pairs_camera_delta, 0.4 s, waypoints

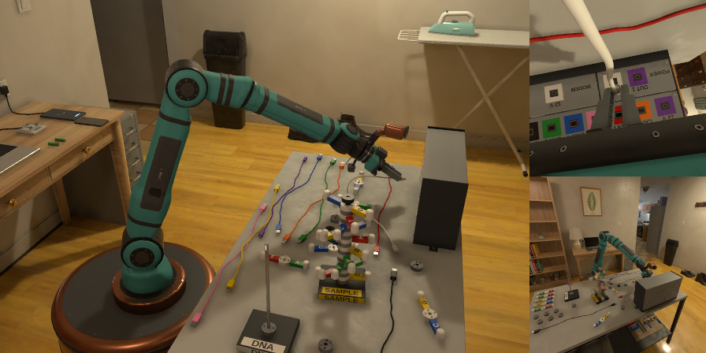R 447 -2 1663, 82 56 11, 21 -48 85, 11. Base. Camera 897, -2 -87 -49

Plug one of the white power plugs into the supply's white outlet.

position x=+27 y=+32 z=+0 rotation rx=-0.3 ry=+5.4 rz=+2.7 grip=-11 | base forward=+0 left=+0 turn_left=+0.0
